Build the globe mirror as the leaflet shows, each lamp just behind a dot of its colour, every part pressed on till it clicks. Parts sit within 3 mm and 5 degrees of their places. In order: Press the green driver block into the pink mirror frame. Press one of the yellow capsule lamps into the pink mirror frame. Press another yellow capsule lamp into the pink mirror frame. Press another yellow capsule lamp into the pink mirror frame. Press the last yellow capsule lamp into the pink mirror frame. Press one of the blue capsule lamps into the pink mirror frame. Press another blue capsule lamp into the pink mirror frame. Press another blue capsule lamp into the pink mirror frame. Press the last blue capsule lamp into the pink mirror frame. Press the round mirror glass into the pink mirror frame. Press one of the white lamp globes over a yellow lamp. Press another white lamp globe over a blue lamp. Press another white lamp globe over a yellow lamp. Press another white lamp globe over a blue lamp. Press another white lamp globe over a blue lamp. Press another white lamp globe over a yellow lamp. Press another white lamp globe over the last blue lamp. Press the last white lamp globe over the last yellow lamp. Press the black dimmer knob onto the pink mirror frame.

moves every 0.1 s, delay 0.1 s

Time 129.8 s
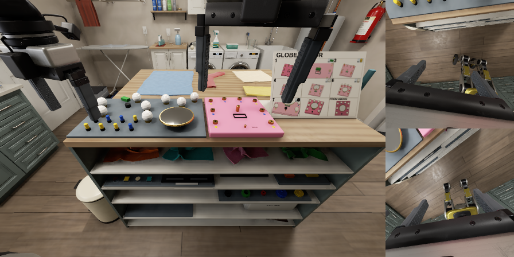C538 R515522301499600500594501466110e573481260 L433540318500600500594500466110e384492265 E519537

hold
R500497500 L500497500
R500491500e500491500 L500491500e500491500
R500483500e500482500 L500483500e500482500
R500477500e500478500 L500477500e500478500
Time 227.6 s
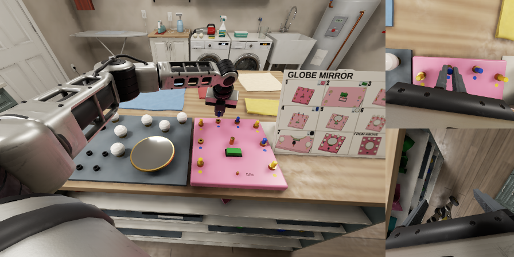C543 R613586232515598509552500415110e601543156 L525594374508594533597500477012e453537332 E528543

L500507500
L501506500
L500505500
L500503500
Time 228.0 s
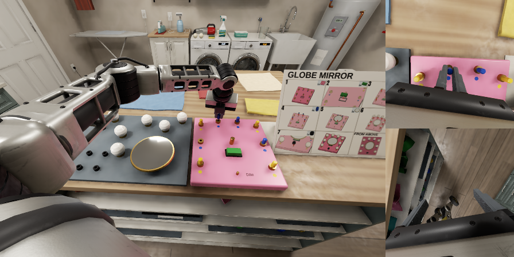C543 R613586232515598509552500415110e601543156 L526597374508594533597500477012e453538332 E528543

L500503500
L500503500
L500503500
L500503500
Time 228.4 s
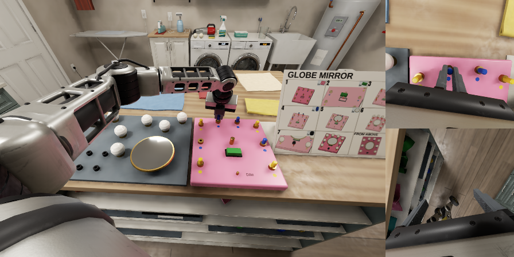C543 R613586232515598509552500415110e601543156 L526598374508594533597500477012e454539332 E528543

hold
hold
hold
L500503500
L500507500
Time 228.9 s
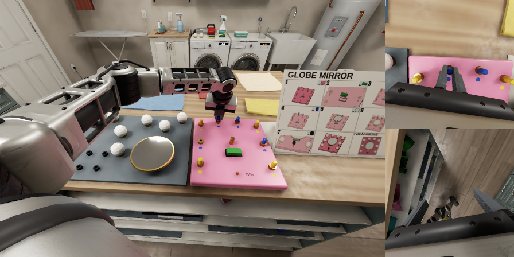C543 R613586232515598509552500415110e601543156 L526599374508594533597500477012e454539332 E528543

L500509500
L500511499
L500513500
L499515500
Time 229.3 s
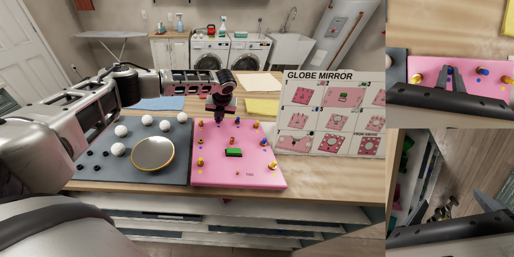C543 R613586232515598509552500415110e601543157 L526600374508594534597500477012e454540332 E528543

hold
hold
L499508500
L500502500
L500501500
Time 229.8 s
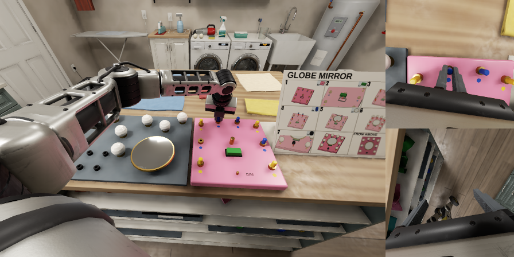C543 R613586232515598509552500415110e601543156 L526600374508594534597500477012e454540332 E528543

L500500500500500500511
hold
hold
hold
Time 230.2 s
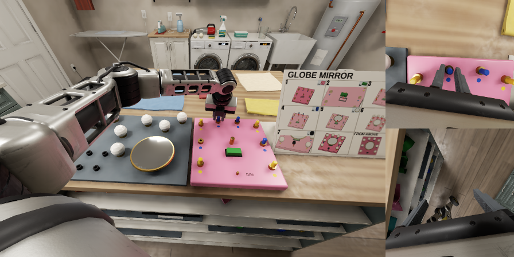C543 R613586232515598509552500415110e601543156 L526600374508594533597500477023e454540331 E528543

L499499500
L498491499
L494482498
L480479495e478486502
L465481491500500500507
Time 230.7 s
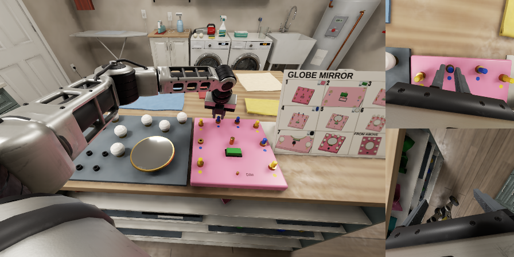C543 R612586232515598509552500415110e601543156 L524596373508594533597500477023e452538332 E528543

L455487489500499500500
L451494488
L449498487499498501500
L449500487
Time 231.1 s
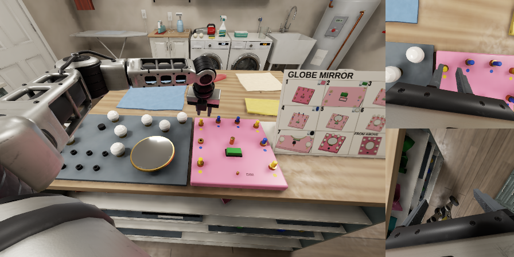C543 R613585232515598509552500415110e601543156 L506590369508594534598500478030e432534330 E528543

L449501487500498500500
L448501487500498500500
L449501487499498500500
L449501487499498500500
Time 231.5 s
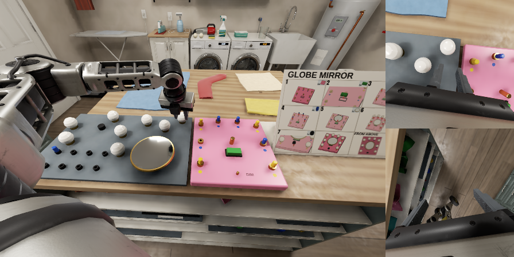C543 R613585232515598509552500415110e601543156 L483590363507594534598500481030e411534322 E528543

L449501487500498500500
L449500487500498501500
L449500487499498501500
L450501487499498500500
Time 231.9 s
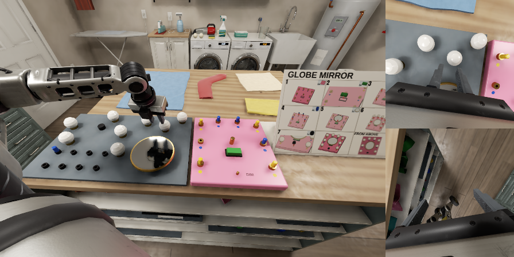C543 R613585232515598509552500415110e601543156 L460590358506594534599500484030e393532307 E528543

L450501487500498500500
L449500488
L449500488500498500500e480497455
L450500487
